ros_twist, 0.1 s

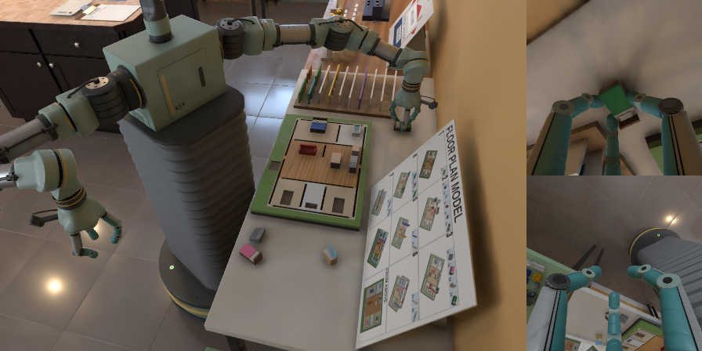R 278 -430 210, 0 0 -100, -51 86 0, 43, tips 0 -30 147, 26 15 147, -26 15 147. L 472 635 24, 0 0 -100, 54 -84 0, 34, tips 0 29 147, 18 -14 144, -18 -14 144. Base. Camera 965 -498 928, -54 47 -70, 71 70 -8

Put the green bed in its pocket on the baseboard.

right_twist: {linear: {x: 0.000, y: 0.000, z: 0.000}, angular: {x: 0.00, y: 0.00, z: 0.00}}
right_gripper: {position: 0.044}
right_thumb: {thumb_x: 0.000, thumb_y: 0.000, thumb_z: 0.000}
right_index: {index_x: 0.000, index_y: 0.000, index_z: 0.000}
right_middle: {middle_x: 0.000, middle_y: 0.000, middle_z: 0.000}
left_twist: {linear: {x: 0.012, y: -0.040, z: 0.152}, angular: {x: 0.00, y: 0.00, z: 0.44}}
left_gripper: {position: 0.018}
left_thumb: {thumb_x: 0.000, thumb_y: 0.000, thumb_z: 0.000}
left_index: {index_x: 0.000, index_y: 0.000, index_z: 0.000}
left_middle: {middle_x: 0.000, middle_y: 0.000, middle_z: 0.000}
cmd_vel: {linear: {x: 0.000, y: 0.000}, angular: {z: 0.00}}
